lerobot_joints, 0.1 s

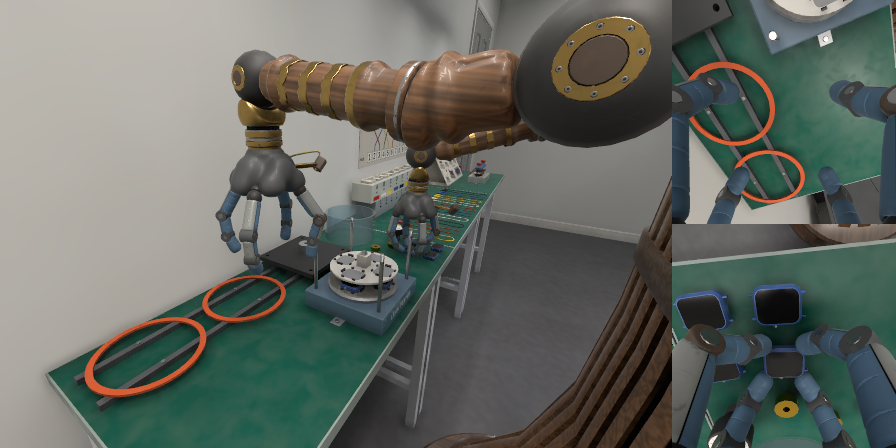R joints -70 -24 50 88 19 -72 -23, 427 -302 819, 0 0 -100, 77 64 0, 43, tips 0 -31 178, 32 -1 178, -1 31 178, -31 0 178. L joints -3 1 -5 97 0 -98 32, 537 176 971, -1 0 -100, -92 -40 1, 127, tips 0 74 179, 73 0 179, 0 -73 179, -73 0 179. Torso joints 706. Camera 155 545 1205, 51 -79 -34, -84 -55 1
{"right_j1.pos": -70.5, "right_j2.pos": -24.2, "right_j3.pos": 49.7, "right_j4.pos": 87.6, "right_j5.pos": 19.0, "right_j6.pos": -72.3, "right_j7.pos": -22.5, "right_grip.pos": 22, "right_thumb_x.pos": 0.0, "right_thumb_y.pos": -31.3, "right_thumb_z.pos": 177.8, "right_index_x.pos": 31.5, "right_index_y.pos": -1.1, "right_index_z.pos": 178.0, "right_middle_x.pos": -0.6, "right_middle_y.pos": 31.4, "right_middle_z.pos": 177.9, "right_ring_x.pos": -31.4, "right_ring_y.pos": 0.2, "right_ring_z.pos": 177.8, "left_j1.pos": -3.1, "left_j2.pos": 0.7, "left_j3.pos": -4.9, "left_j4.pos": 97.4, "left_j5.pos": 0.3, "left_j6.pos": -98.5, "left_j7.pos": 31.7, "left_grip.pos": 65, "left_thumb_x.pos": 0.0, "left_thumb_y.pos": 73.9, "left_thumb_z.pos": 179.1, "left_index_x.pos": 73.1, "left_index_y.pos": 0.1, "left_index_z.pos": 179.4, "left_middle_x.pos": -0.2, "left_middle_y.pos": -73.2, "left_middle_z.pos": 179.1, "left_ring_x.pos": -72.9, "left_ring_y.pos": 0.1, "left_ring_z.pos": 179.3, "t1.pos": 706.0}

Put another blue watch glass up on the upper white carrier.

{"right_j1.pos": -68.0, "right_j2.pos": -25.2, "right_j3.pos": 48.2, "right_j4.pos": 92.9, "right_j5.pos": 18.8, "right_j6.pos": -76.0, "right_j7.pos": -19.1, "right_grip.pos": 14, "right_thumb_x.pos": 0.0, "right_thumb_y.pos": -24.1, "right_thumb_z.pos": 174.6, "right_index_x.pos": 19.4, "right_index_y.pos": 0.2, "right_index_z.pos": 172.9, "right_middle_x.pos": -0.2, "right_middle_y.pos": 19.1, "right_middle_z.pos": 172.8, "right_ring_x.pos": -19.3, "right_ring_y.pos": 0.2, "right_ring_z.pos": 172.6, "left_j1.pos": -0.2, "left_j2.pos": 3.5, "left_j3.pos": -2.0, "left_j4.pos": 91.6, "left_j5.pos": -0.1, "left_j6.pos": -95.0, "left_j7.pos": 32.8, "left_grip.pos": 81, "left_thumb_x.pos": 0.0, "left_thumb_y.pos": 91.9, "left_thumb_z.pos": 179.1, "left_index_x.pos": 91.1, "left_index_y.pos": 0.1, "left_index_z.pos": 179.4, "left_middle_x.pos": -0.2, "left_middle_y.pos": -91.2, "left_middle_z.pos": 179.2, "left_ring_x.pos": -91.9, "left_ring_y.pos": 0.0, "left_ring_z.pos": 179.3, "t1.pos": 706.2}
